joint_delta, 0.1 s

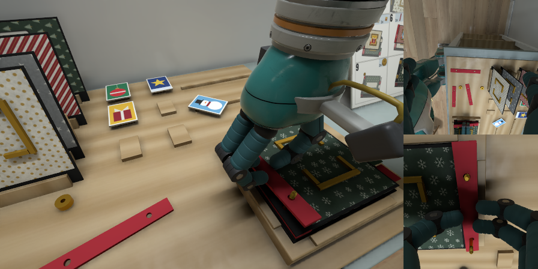R joints 55 55 -59 135 67 -96 -5, 291 -156 55, 1 1 -100, -1 100 1, 11, tips 0 -17 130, 12 14 131, -12 9 129. L joints 107 106 -68 125 -59 102 47, 289 343 354, 1 0 -100, 100 0 1, 126, tips 0 75 145, 12 -74 147, -12 -74 147. Torso joints 483. Base. Head -22 42. Camera 186 -31 245, 69 -28 -67, -37 -93 0

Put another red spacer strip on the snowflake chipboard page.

R496496494497491503499489t500503498i500496498m500500500 B500500500 E500500
